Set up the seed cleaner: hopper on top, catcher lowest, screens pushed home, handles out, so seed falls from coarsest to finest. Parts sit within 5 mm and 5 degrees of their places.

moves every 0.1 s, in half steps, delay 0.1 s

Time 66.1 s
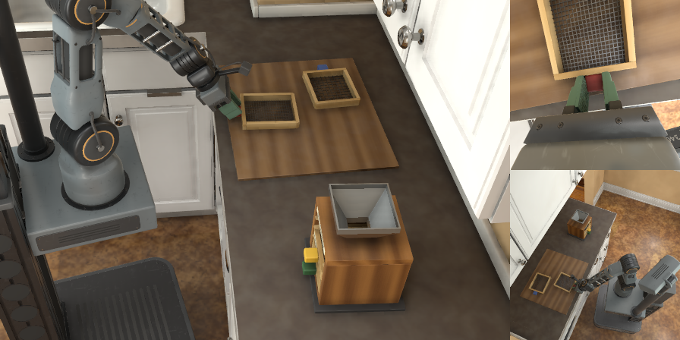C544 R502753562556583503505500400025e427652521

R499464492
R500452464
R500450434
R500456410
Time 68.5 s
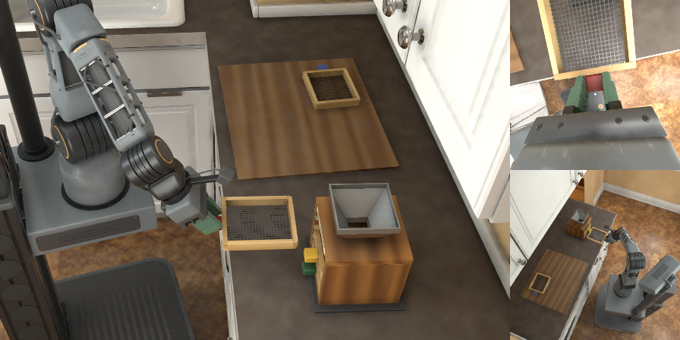C544 R492731446556583503505501400025e424652508

R516506463
R511504485
hold
hold
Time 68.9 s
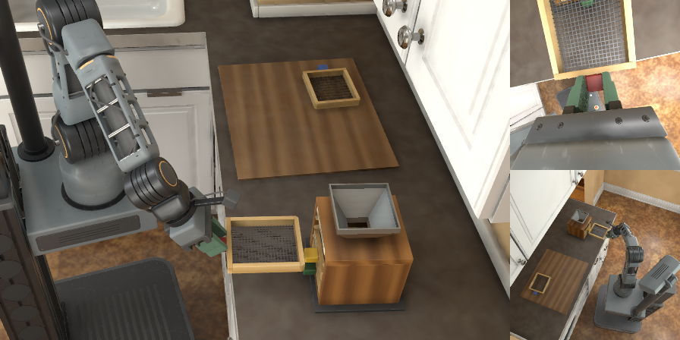C544 R495732439556583503505501400025e427653503

hold
hold
R516506503
R532512504
R540512503
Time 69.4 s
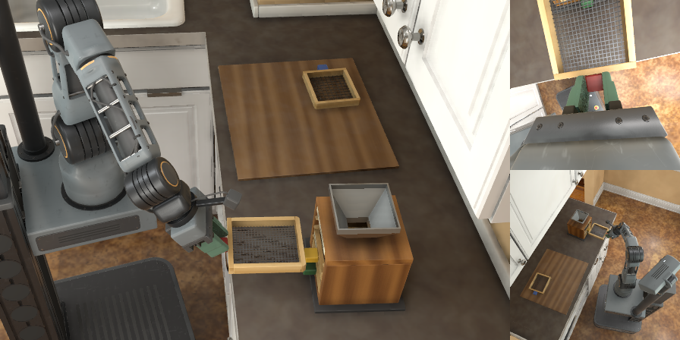C544 R496733439556583503504501400025e428653502

R538504502502500498500
R534500502
R534500502
R546498505
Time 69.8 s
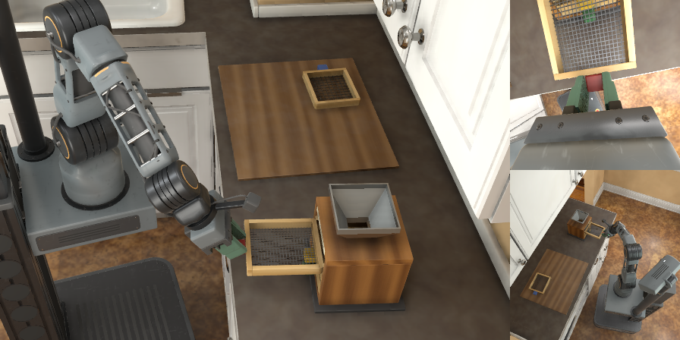C544 R504734440556583504504501400025e431654499

R565500506
R578500505
R583500507500500498500
R585500507
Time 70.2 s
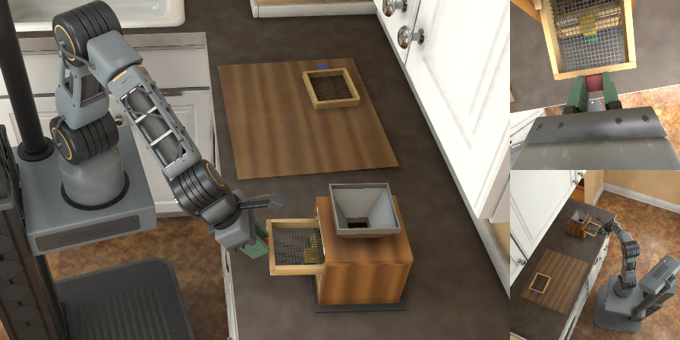C544 R518734440556583504504501400025e439657495

R583500507
R570500505
R554500505
R538500504
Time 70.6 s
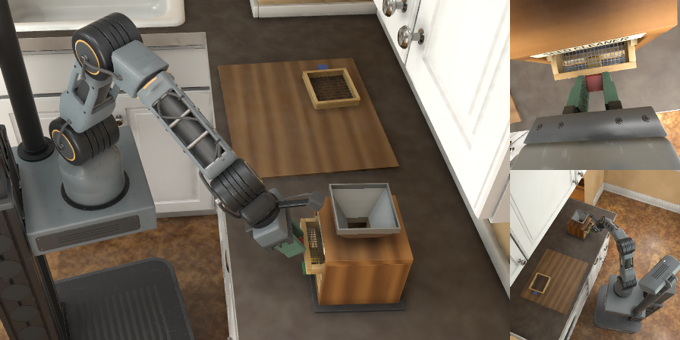C544 R532734441556583503504501400025e446660492

R526500502
R518500503
R512500501500500500521
R506500502
